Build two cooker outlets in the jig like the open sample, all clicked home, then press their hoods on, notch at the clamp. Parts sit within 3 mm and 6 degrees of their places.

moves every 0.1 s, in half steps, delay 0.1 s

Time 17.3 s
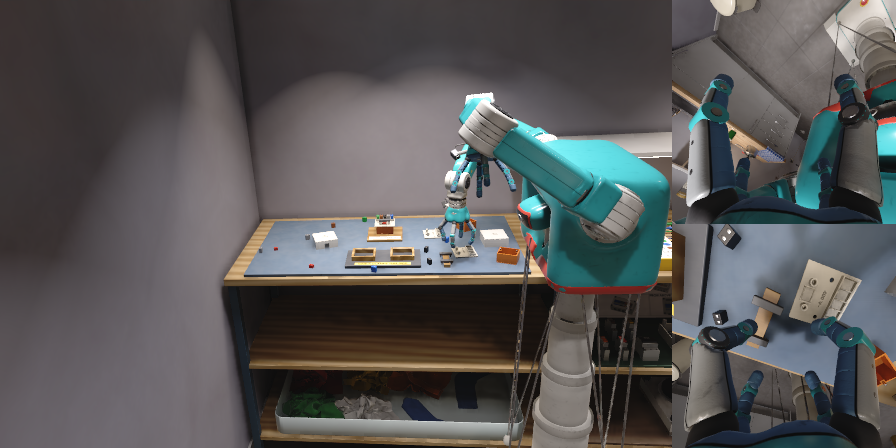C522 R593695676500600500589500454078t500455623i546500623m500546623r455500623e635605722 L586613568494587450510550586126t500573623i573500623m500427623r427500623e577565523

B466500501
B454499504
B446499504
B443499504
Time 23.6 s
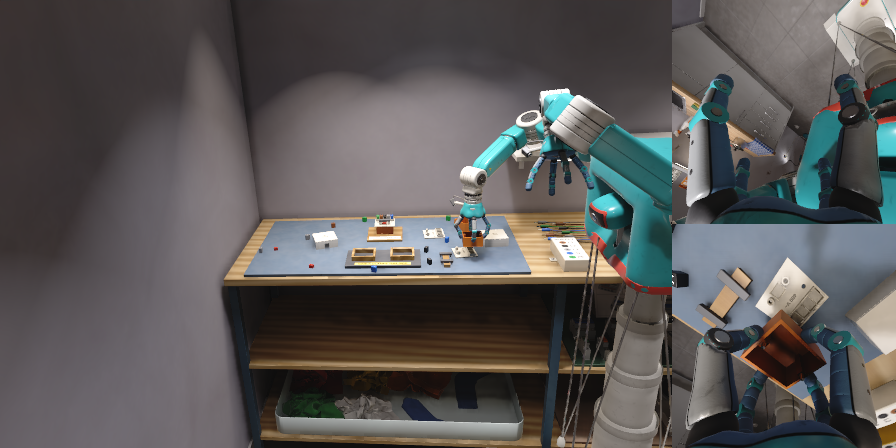C522 R608694682500600499599500488062t500463622i533500623m500538623r467500623e665609711 L632613563494587450510550586126t500573623i573500623m500427623r427500623e623565518

B512500500
B524500500
B536500500
B547500500
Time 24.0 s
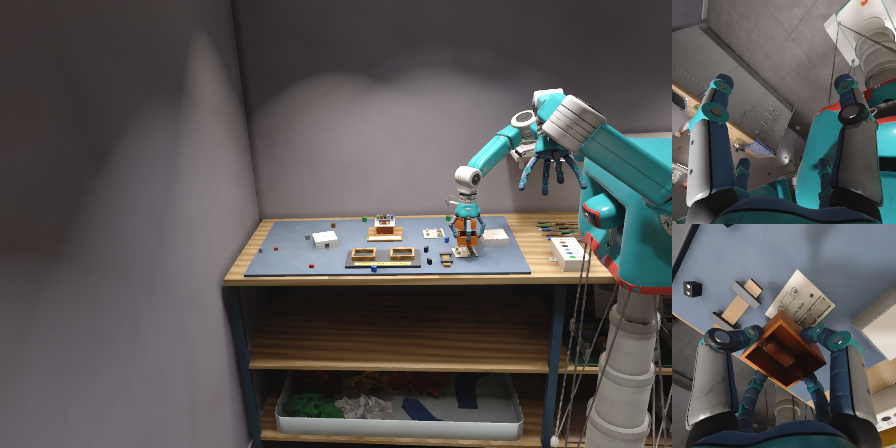C522 R601694682500600499599500488062t500463622i533500623m500538623r467500623e660609712 L625613563494587450510550586126t500573623i573500623m500427623r427500623e617565519

B555500500
B560500500
R500498500 B563500500
B562500500
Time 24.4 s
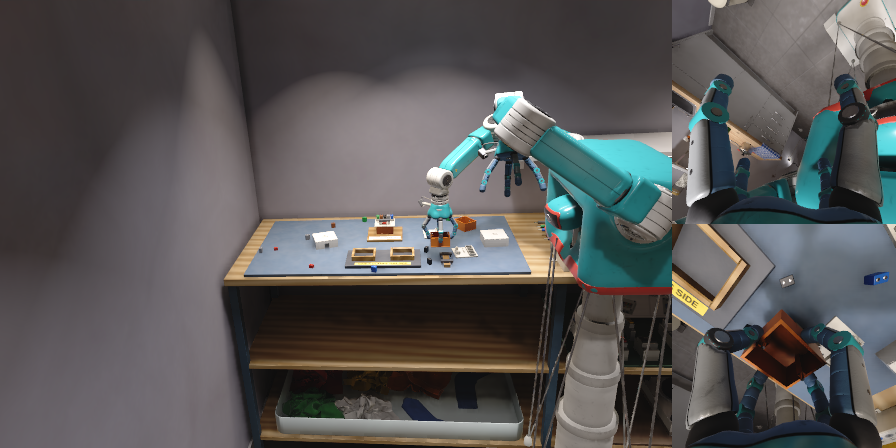C522 R576694685500600499599500488062t500463622i533500623m500538623r467500623e637609714 L601613566494587450510550586126t500573623i573500623m500427623r427500623e594565521

B558500500
B551500500
B542500500
B531500500
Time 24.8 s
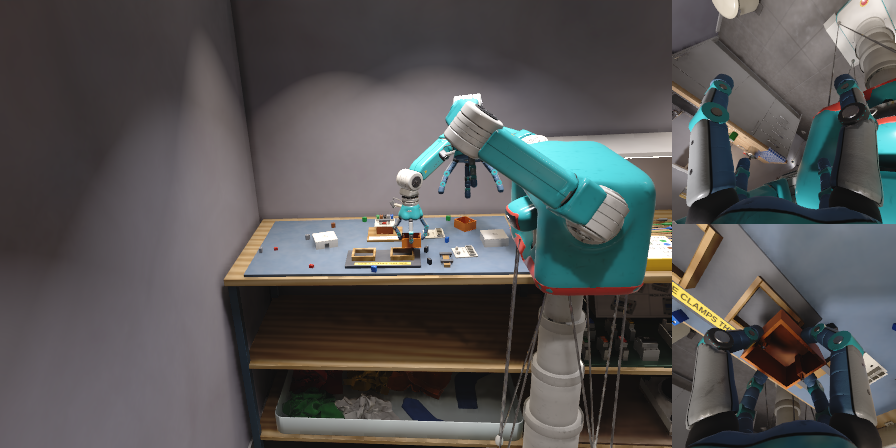C522 R552695687500600499599500488062t500463622i533500623m500538623r467500623e612609717 L576613569495587450510550586126t500573623i573500623m500427623r427500623e570565524

B518500500
hold
hold
hold
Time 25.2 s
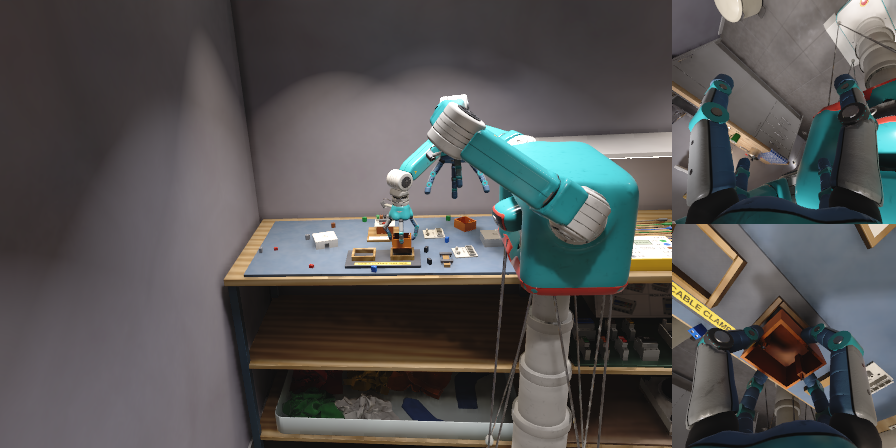C522 R546694688500600499599500488062t500463622i533500623m500538623r467500623e604609718 L570613569495587450510550586126t500573623i573500623m500427623r427500623e561565525

hold
hold
hold
hold
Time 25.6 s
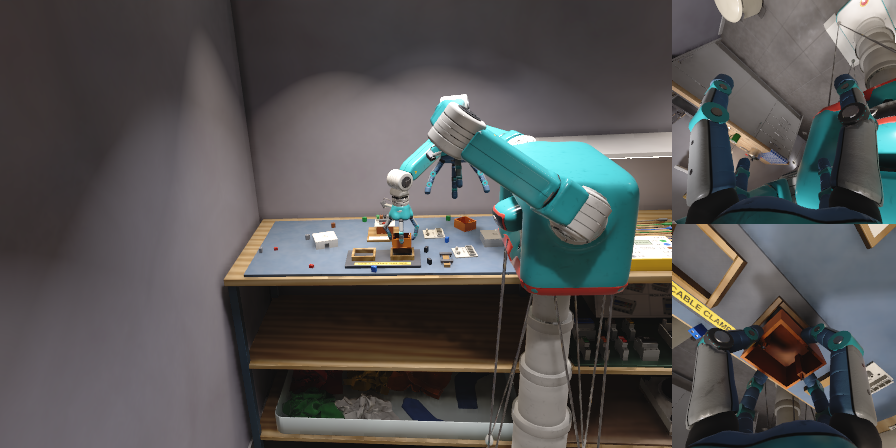C522 R546695688500600499599500488062t500463622i533500623m500538623r467500623e604609718 L570613569495587450510550586126t500573623i573500623m500427623r427500623e561565525

hold
hold
hold
hold
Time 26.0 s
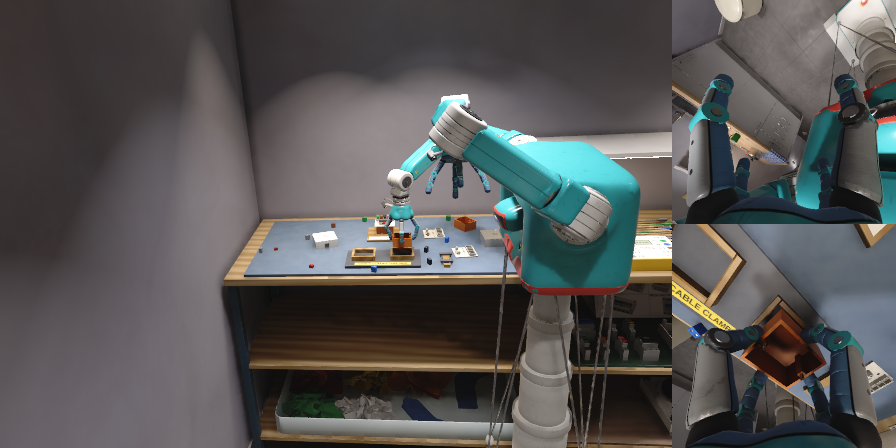C522 R546694688500600499599500488062t500463622i533500623m500538623r467500623e604609718 L570613569494587450510550586126t500573623i573500623m500427623r427500623e561565525

hold
hold
hold
R500508498
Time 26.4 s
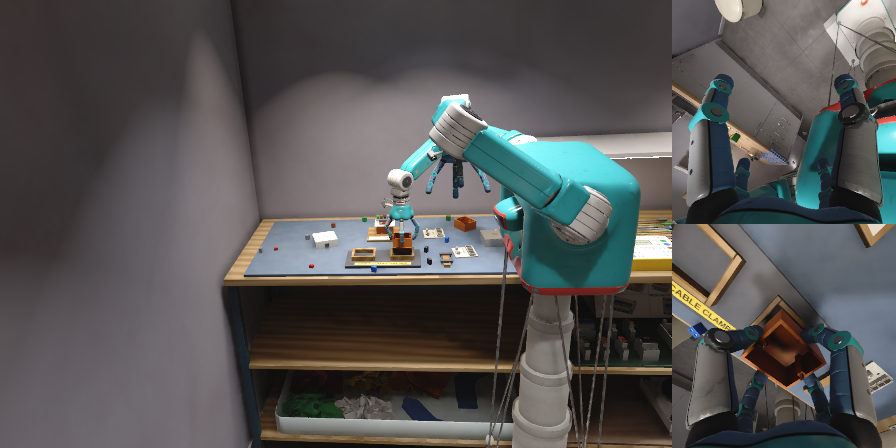C522 R546694688500600499599500488062t500463622i533500623m500538623r467500623e604609718 L571613569494587450510550586126t500573623i573500623m500427623r427500623e561565525

R499518496500498500500
R499522494
R499522494502498500500
R501524496
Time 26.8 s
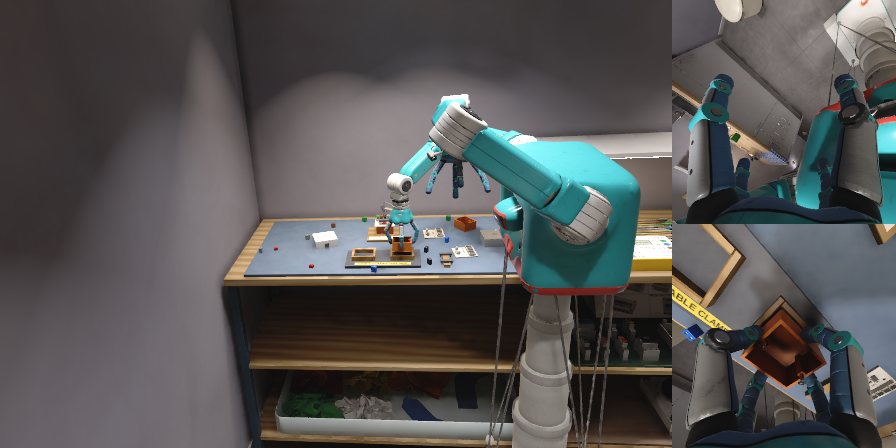C522 R546699687500600500599500489062t500463622i533500623m500538623r467500623e602611717 L571613569494587450510550586126t500573623i573500623m500427623r427500623e561565525

R502526500
R502524500
R502518500
R502508500
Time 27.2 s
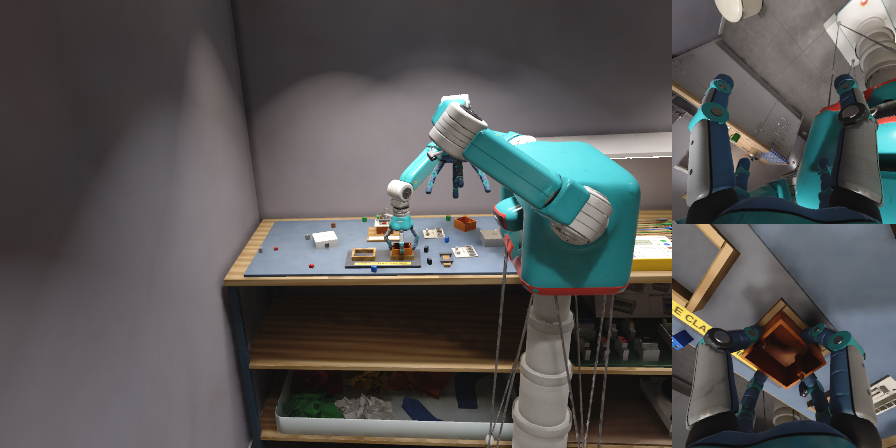C522 R546704687500600500599500490062t500463622i533500623m500538623r467500623e601614717 L571613569494587450510550586126t500573623i573500623m500427623r427500623e561565525

hold
hold
hold
R500496500t500509498i487500496m500487497r513500496
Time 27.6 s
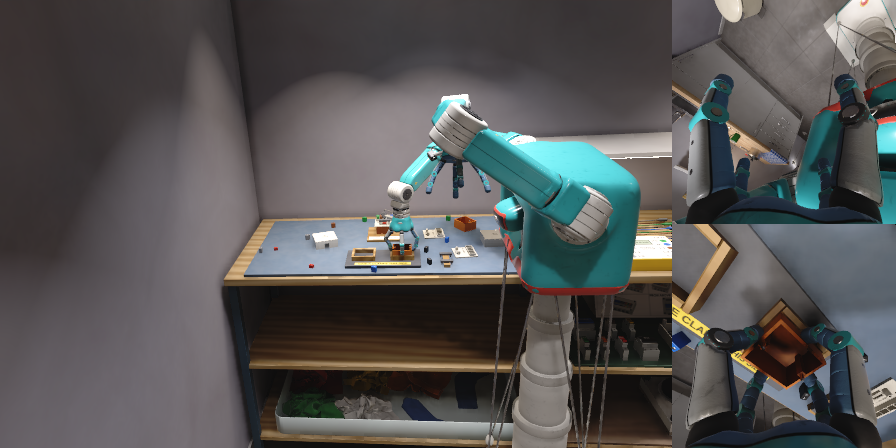C522 R546705687500600500599500490062t500463622i533500623m500538623r467500623e600615717 L571613569494587450510550586126t500573623i573500623m500427623r427500623e561565525

Rt500499500i499500500m500499500r501500500
R500496500t500498500i501500500m500501500r499500500
Rt500497500i503500500m500503500r498500500
Rt500497500i503500500m500503500r497500500
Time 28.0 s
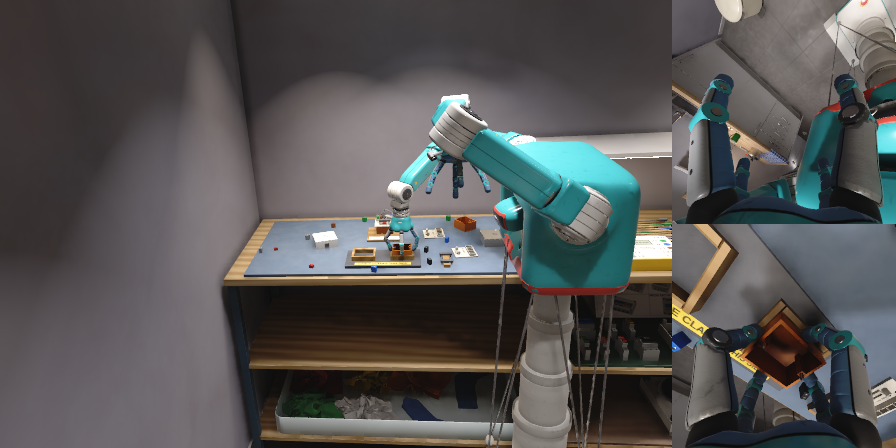C522 R546705687500600500599500490066t500460623i535500623m500540623r465500623e600615717 L571613569494587450510550586126t500573623i573500623m500427623r427500623e561565525

Rt500493500i511500500m500507500r489500500
Rt500495500
Ri508500500m500503500
hold
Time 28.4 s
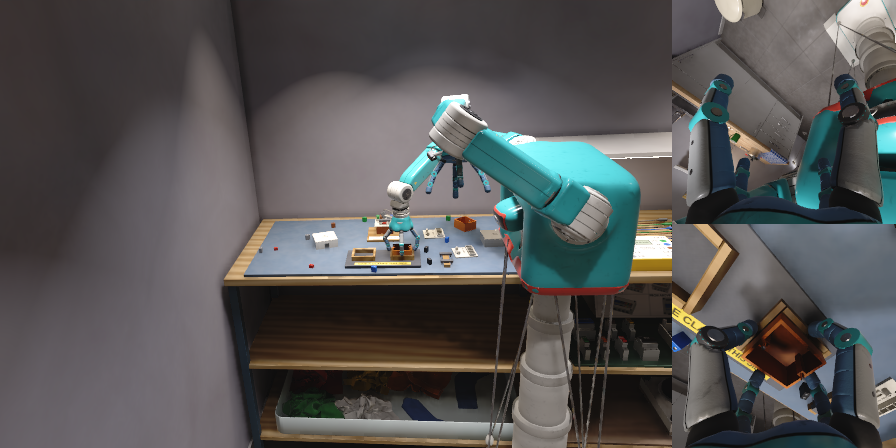C522 R546705687500600500599500490078t500455623i544500623m500546623r457500623e600615717 L571613569494587450510550586126t500573623i573500623m500427623r427500623e561565525

R502492498t500500501
R502474500
R507454505500502500500
R533444529500512500500
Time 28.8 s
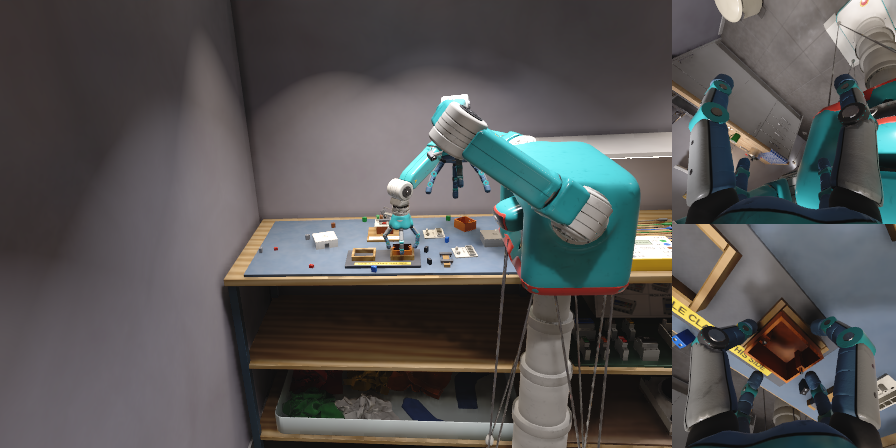C522 R546701687500600500599500490078t500454623i545500623m500546623r454500623e601613717 L571613569494587450510550586126t500573623i573500623m500427623r427500623e561565525

R563448554500522500500
R582466574500528500500
R591486582500534500500
R594498585498540500500
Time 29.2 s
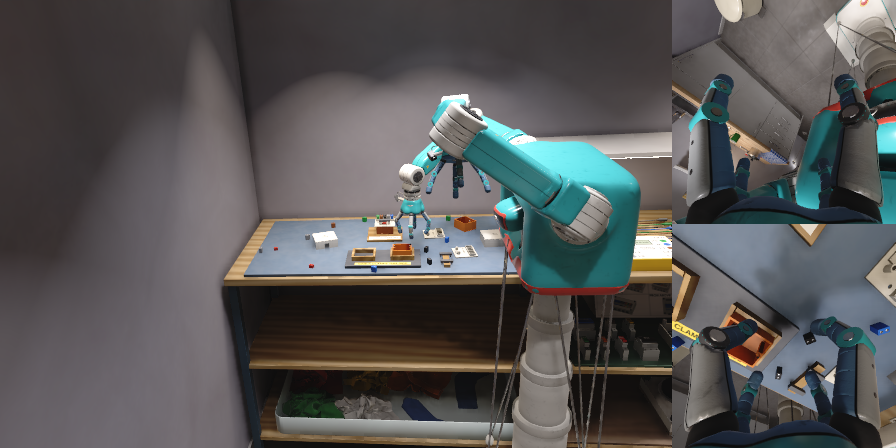C522 R560693700500600500596501473078t500455623i545500623m500546623r454500623e616605722 L571613569494587450510550586126t500573623i573500623m500427623r427500623e561565525

R594502585498542500500
R594502585500544498500
R594502585500546498500
R594502585500546500500
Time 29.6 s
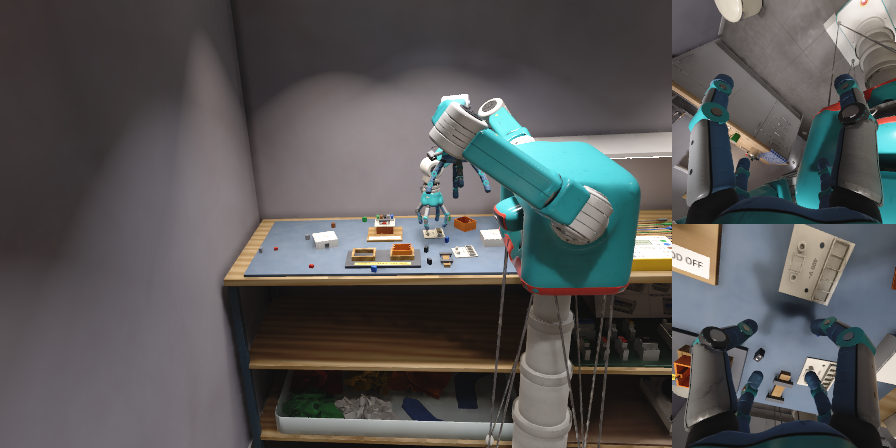C522 R580694718500600500583500443078t500455623i545500623m500546623r454500623e636598724 L571613569494587450510550586126t500573623i573500623m500427623r427500623e561565525

R594502585500544500500
R594500585500542500500
R592500584500538500500
R587502579500532500500e539488489
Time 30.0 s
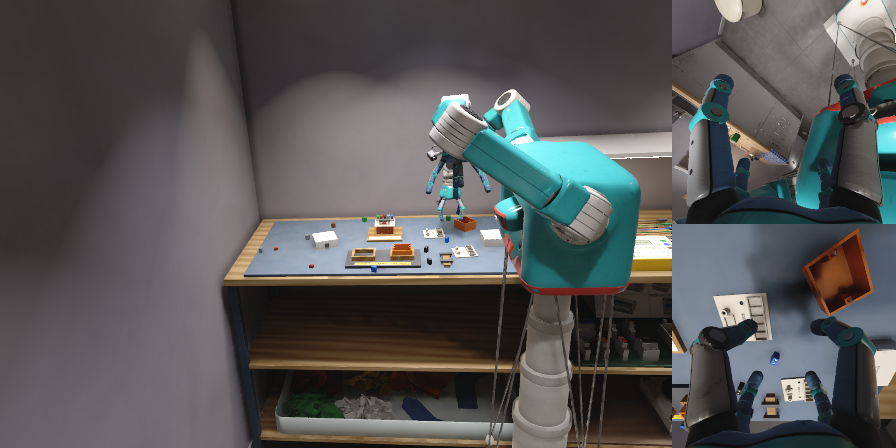C522 R601694736500600500560500420078t500455623i545500623m500546623r454500623e650591721 L571613569494587450510550586126t500573623i573500623m500427623r427500623e561565525

R578502571502526498500e528494493
R557500553502518498500
R540500536500510500500
R519498518
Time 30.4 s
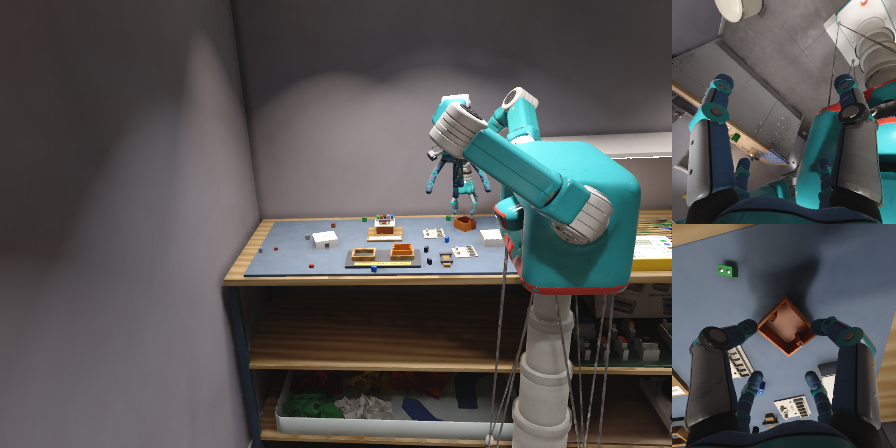C522 R616695749500600500545500411078t500455623i545500623m500546623r454500623e656589719 L571613569494587450510550586126t500573623i573500623m500427623r427500623e561565525

R507498505
hold
hold
hold
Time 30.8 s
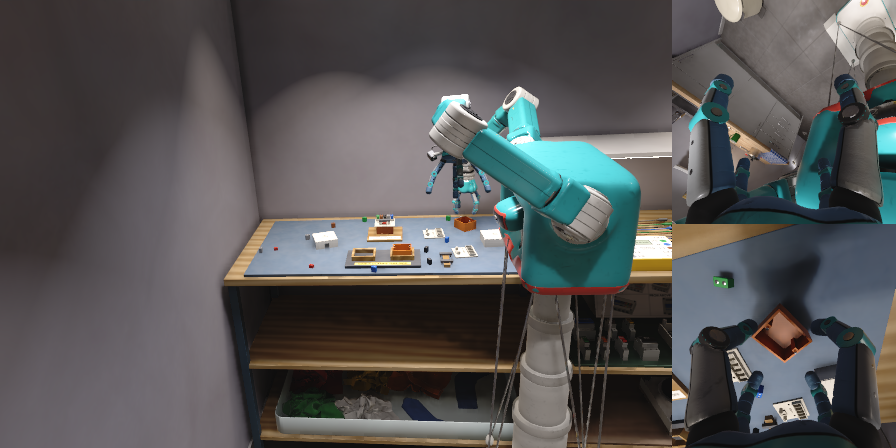C522 R618695751500600500544500410078t500455623i545500623m500546623r454500623e656589719 L571613569494587450510550586126t500573623i573500623m500427623r427500623e561565525

hold
hold
R498498498
hold
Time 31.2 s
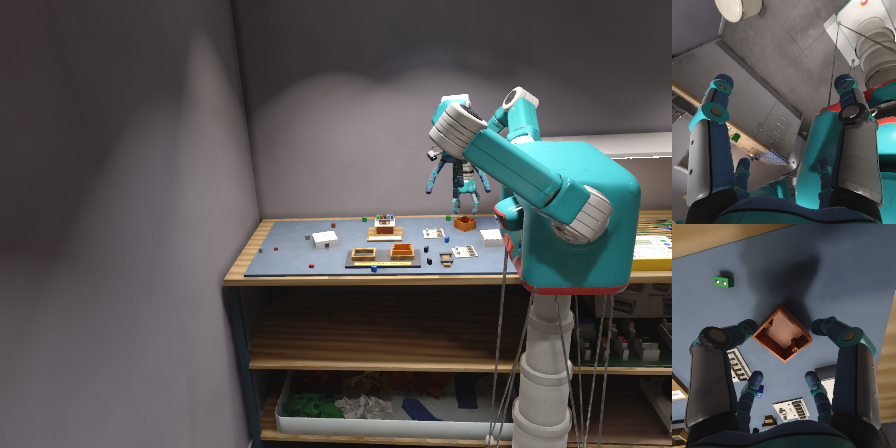C522 R618695751500600500545500410078t500455623i545500623m500546623r454500623e656589719 L571613569494587450510550586126t500573623i573500623m500427623r427500623e561565525

hold
hold
R498514500
R496532499500498500500
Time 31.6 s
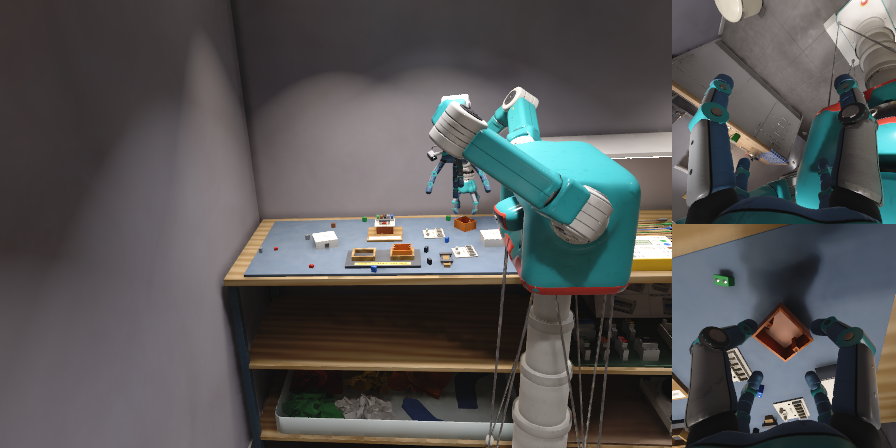C522 R617695750500600500545500410078t500455623i545500623m500546623r454500623e656589719 L571613569494587450510550586126t500573623i573500623m500427623r427500623e561565525

R498542500
R500546498
R502536498
R502524500t500504500i496500500m500496500r504500500
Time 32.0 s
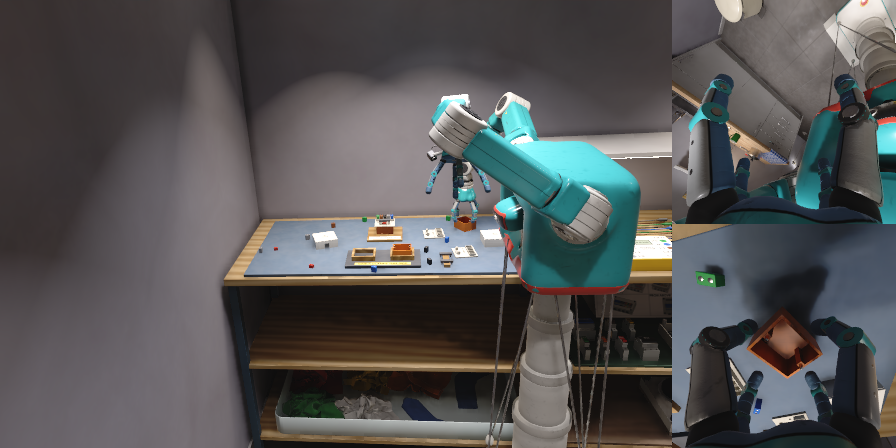C522 R617705750500600500545500411078t500455623i545500623m500546623r454500623e651593722 L571613569494587450510550586126t500573623i573500623m500427623r427500623e561565525

R502512500t500505500i495500500m500495500r505500500
R500504500i495500500m500495500
Rt500505500i495500500m500495500r505500500
Rt500505500i495500500m500495500r505500500
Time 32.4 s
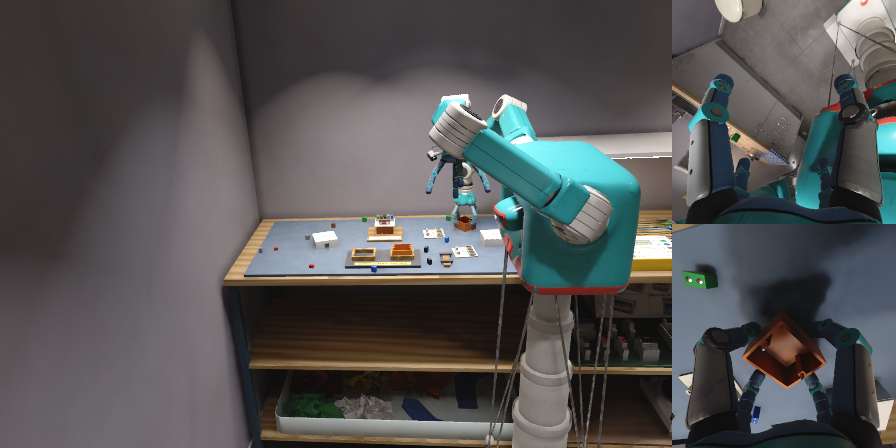C522 R617708750500600500545500411069t500459624i541500623m500542623r458500623e648595723 L571613569494587450510550586126t500573623i573500623m500427623r427500623e561565525

Rt500505500i495500500m500495500r505500500
Rt500500499i495500500m500500501r505500500
Ri495500500r505500500
Ri495500500r505500500
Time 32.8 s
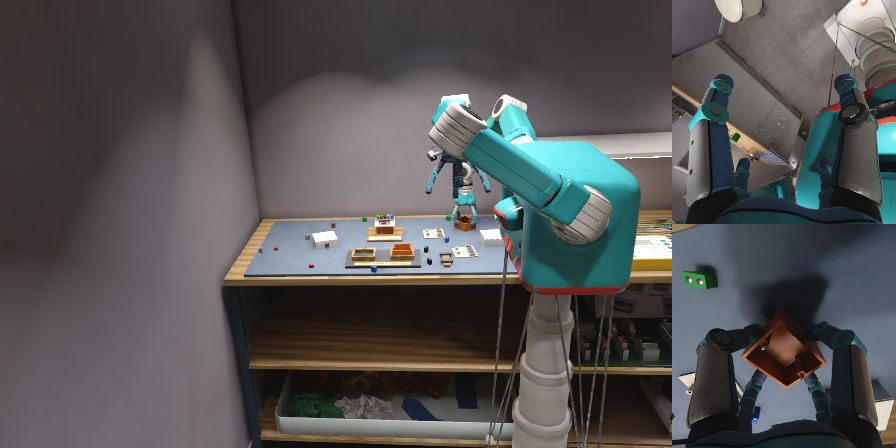C522 R617708750500600500545500411066t500461623i536500623m500541624r464500623e648595723 L571613569494587450510550586126t500573623i573500623m500427623r427500623e561565525

Ri495500500m500499499r505500500
Rt500503500i495500499m500494499r505500499
Rt500511498i485500495m500484496r515500495
Rt500517496i476500491m500475493r524500491
